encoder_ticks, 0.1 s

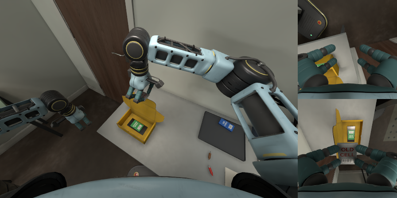R joints 93 11 -79 93 94 -102 -65, 411 31 1110, 0 -1 -100, -85 53 0, 31, tips 19 -23 109, 19 24 110, -19 24 110, -19 -23 109. L joints 76 89 -96 122 76 -70 -98, 375 365 924, 8 0 -100, 70 71 5, 49, tips 19 33 116, 19 -32 116, -19 -33 116, -19 33 116. Torso joints 759. Base. Head 0 52. Camera 129 2 1452, 61 0 -79, 0 -100 0
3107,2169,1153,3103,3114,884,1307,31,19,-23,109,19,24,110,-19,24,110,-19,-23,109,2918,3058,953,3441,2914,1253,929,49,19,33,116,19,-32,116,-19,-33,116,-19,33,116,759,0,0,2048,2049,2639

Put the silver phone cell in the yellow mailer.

3067,2079,1110,3041,3061,940,1326,16,19,-17,106,19,13,104,-19,15,105,-19,-14,105,2919,3057,953,3442,2914,1253,930,49,19,34,116,19,-33,116,-19,-33,116,-19,34,116,759,0,0,2048,2050,2639
